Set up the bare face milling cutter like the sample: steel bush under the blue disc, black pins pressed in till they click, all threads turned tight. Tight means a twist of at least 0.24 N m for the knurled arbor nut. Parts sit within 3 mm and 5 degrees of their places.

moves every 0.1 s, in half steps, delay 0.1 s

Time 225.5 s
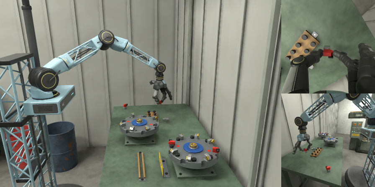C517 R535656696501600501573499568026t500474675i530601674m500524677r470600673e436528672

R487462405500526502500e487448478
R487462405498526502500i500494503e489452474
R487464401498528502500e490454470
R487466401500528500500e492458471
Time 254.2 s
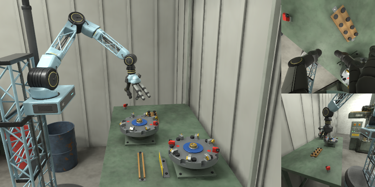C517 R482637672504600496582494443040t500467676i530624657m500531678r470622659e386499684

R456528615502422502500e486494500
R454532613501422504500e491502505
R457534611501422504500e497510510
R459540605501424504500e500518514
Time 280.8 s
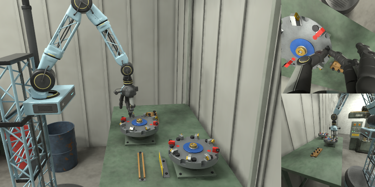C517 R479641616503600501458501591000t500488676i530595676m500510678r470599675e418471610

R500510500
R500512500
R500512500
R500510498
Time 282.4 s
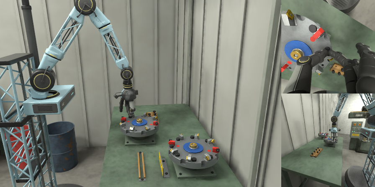C517 R479647616503600501458500591000t500488675i530595676m500510678r470599675e423475611

R500502498
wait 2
Rt500515493i500501499m500475487r500501499
R502500498t500509496i500511494m500484492r500510494
Rt500500499i500524485m500498498r500516490
Rt500496500m500504500r500516490
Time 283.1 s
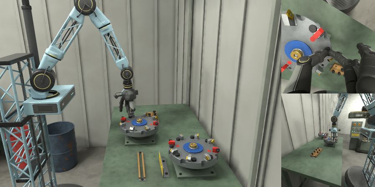C517 R479647616503600501458500591000t500488675i530601673m500510678r470603672e423475610

Rt500495501i500516489m500505500r500516489
Rt500494501i500509493m500505500r500513490
R500498500t500495501i500507495m500502500
R500486500t500496501
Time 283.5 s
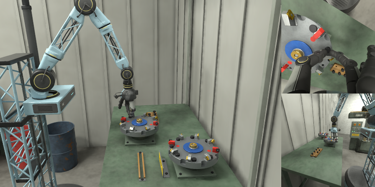C517 R479647616503600501458501591007t500484676i530621660m500515678r470623659e423475610

R500472502r500501499e475486505
R505450511500504500500t500499500e462478511
R514436528500510500500t500501500
R531444557500520502500
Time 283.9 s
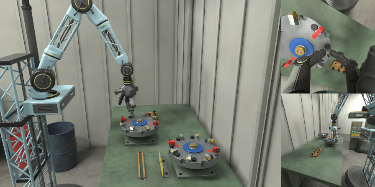C517 R480639617503600501460501592010t500481676i530625657m500515678r470623658e418471611

R545466583500528502500r500502498
R559492603500536502500
R564512610500540502500
R562530611500538502500e538556590
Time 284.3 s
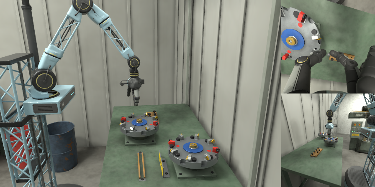C517 R490633636502600500482500598009t500482676i530625657m500515678r470623659e415472621

R562540609500538500500
R560548609500538500500
R559554603502536500500
R554560592502532498500
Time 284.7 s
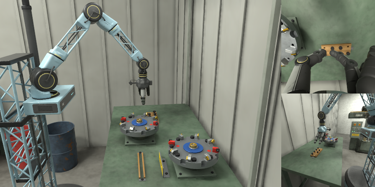C517 R503642660500600499511501599009t500482676i530625657m500515678r470623659e424486640

R546562581502528498500
R532556559502520498500t500501500e526564550
R521548535502514498500e519548535
R510534514
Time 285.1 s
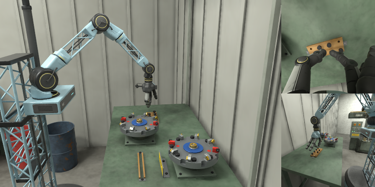C517 R512655675499600499529501596009t500483676i530625657m500515678r470623659e432502654

R502522500
R500510498
hold
hold
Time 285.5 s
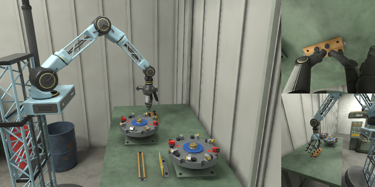C517 R513659676500600500531500595008t500483676i530625657m500515678r470623659e434506656

hold
R500512498
R499526496
R499536496
R500536498
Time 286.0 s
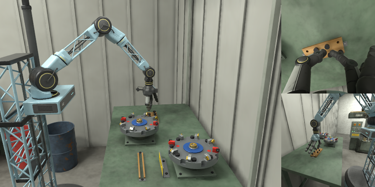C517 R513661676500600500531500595008t500483676i530625657m500515678r470623659e435507656

R500532498
R500524498t500502500m500499500r500502498
R500514498t500506500m500496500
R500506500
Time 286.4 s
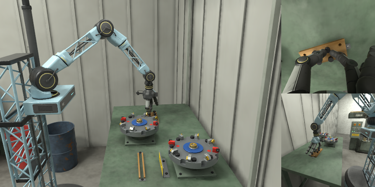C517 R513669676500600500531500595007t500484676i530625657m500514678r470623659e438512656

Rt500506500m500495500
R500504502m500494500
hold
Rt500506498m500492497r500502498
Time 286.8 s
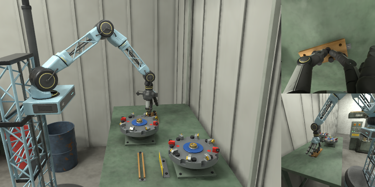C517 R513669676500600500531500595003t500487677i530625657m500513679r470622659e438512656

R500504500t500513494i500497503m500482491r500499501
R498494500t500519491i500493506m500473486r500495504
R498478500t500519491i500492506m500473486r500492506
R499450494i500492506r500491507
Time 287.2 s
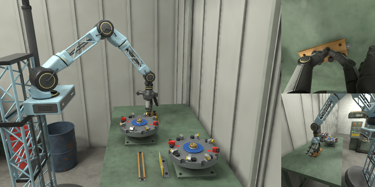C517 R513668676500600500531500595000t500489676i530622659m500511679r470620661e438511656

R496428483i500492506r500492506e472454486
R490414458i500492505r500492505
R481410433500502502500i500492505r500495503
R478412410i500492505r500496502
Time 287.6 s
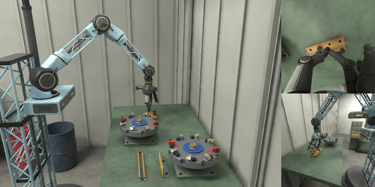C517 R512655672501600500531500595000t500489676i530612667m500511679r470609669e432501652

R478422398i500492505r500494503
R474432394500502500500i500492505e466436441
R473440389i500493504r500494503
R471450385498502502500r500494503
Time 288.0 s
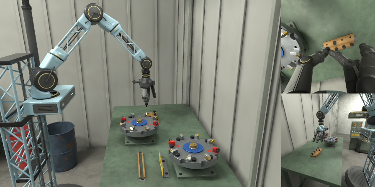C517 R507637651501600501532499595000t500489676i530602673m500511679r470603673e424485639

R473466383
R476492396498502502500r500495502
R479518416500502502500
R489538450e522512489
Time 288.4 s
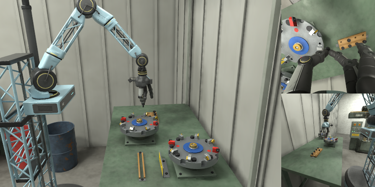C517 R500630625501600500533500594000t500489676i530598675m500511679r470596676e421476623

R495548475
R499540494
R500524498
R500508498
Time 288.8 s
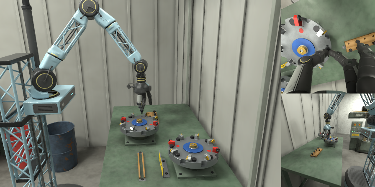C517 R499639620500600500533500594000t500489676i530598675m500511679r470594676e425480624

hold
hold
R500500500
hold
